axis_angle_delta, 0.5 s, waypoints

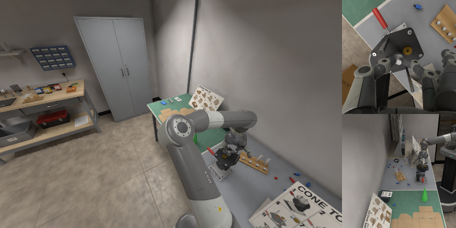R 542 -59 259, 1 -6 -100, 21 -98 6, 14, tips 0 -20 175, 30 107 170, 0 17 177, -30 109 169. Base. Camera 23 181 903, 75 22 -62, 28 -96 0

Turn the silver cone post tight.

position: -0.1 -0.1 0.7; rotation: 0.00 0.00 -1.00 14.9; gripper: 2.0; thumb: 0.0 -0.3 0.1; index: 0.0 1.2 -0.8; middle: 0.0 0.4 0.1; ring: 0.0 1.2 -0.8
base: 0.0 0.0 0.0
